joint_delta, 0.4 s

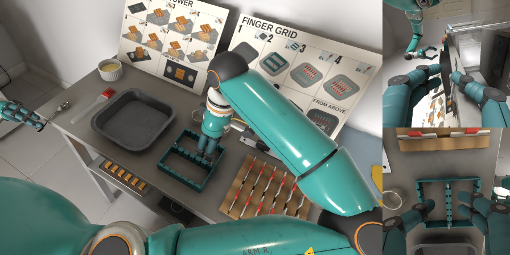R joints 128 101 -74 123 115 -98 -113, 400 -304 113, 0 1 -100, -97 24 0, 33, tips 0 -26 146, 12 24 147, -12 24 147. L joints 107 98 -122 99 17 83 29, 384 272 11, -11 -99 0, 19 -2 -98, 14, tips 0 16 145, 12 -15 147, -12 -15 147. Torso joints 340. Camera 68 -328 594, 61 15 -78, 29 -96 4

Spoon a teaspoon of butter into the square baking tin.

R500500500500500500500501t500500500i500500500m500500500 L497497501509507494494501t500500500i500500500m500500500
